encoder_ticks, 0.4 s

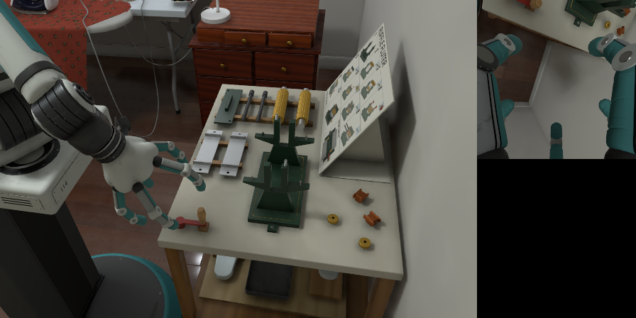R joints 32 -11 133 34 47 -22, 451 -118 262, 42 22 -88, 80 -54 24, 125, tips 0 -73 147, 66 -22 147, 41 56 147, -41 56 147, -66 -22 147. Torso joints 668. Base. Camera 713 -623 835, -18 72 -67, 98 20 -5
2407,1928,3564,2434,2587,1800,125,0,-73,147,66,-22,147,41,56,147,-41,56,147,-66,-22,147,668,0,0,2048

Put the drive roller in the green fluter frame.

2149,1892,3622,2306,2446,2052,95,0,-60,147,49,-16,147,30,42,147,-30,42,147,-49,-16,147,668,0,0,2048
